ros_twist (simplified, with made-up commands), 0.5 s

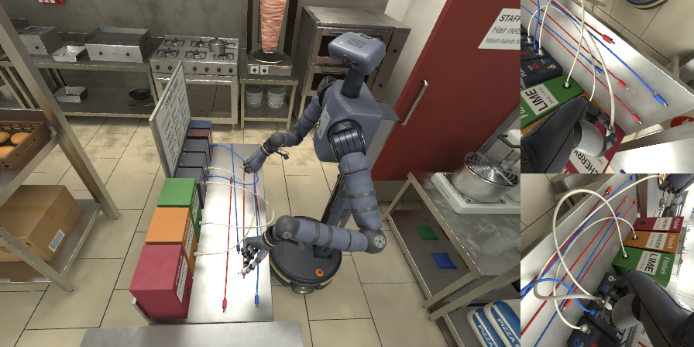R 445 30 167, 65 -38 -66, 24 93 -29, 2, tips 12 36 124, 17 60 125, 7 45 62, -10 43 55, -22 42 50. L 386 546 169, 46 70 -55, -36 71 60, 3, tips 17 -34 124, 16 -60 125, 6 -45 62, -10 -43 56, -22 -42 51. Base. Camera 366 924 1002, 1 -72 -70, -100 -7 6

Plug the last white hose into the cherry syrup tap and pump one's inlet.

right_twist: {linear: {x: 0.150, y: 0.135, z: -0.113}, angular: {x: 0.29, y: 0.03, z: 0.34}}
right_gripper: {position: 0.000}
right_thumb: {thumb_x: 0.003, thumb_y: 0.001, thumb_z: -0.002}
right_index: {index_x: 0.000, index_y: 0.000, index_z: 0.000}
right_middle: {middle_x: 0.000, middle_y: 0.000, middle_z: 0.000}
right_ring: {ring_x: 0.000, ring_y: 0.000, ring_z: 0.000}
right_little: {little_x: 0.000, little_y: 0.000, little_z: 0.000}
left_twist: {linear: {x: 0.148, y: 0.057, z: -0.085}, angular: {x: -0.13, y: 0.00, z: -0.32}}
left_gripper: {position: 0.000}
left_thumb: {thumb_x: 0.002, thumb_y: -0.021, thumb_z: -0.010}
left_index: {index_x: 0.005, index_y: 0.020, index_z: -0.011}
left_middle: {middle_x: 0.000, middle_y: 0.000, middle_z: 0.000}
left_ring: {ring_x: 0.000, ring_y: 0.000, ring_z: 0.000}
left_little: {little_x: 0.000, little_y: 0.000, little_z: 0.000}
cmd_vel: {linear: {x: 0.000, y: 0.000}, angular: {z: 0.000}}
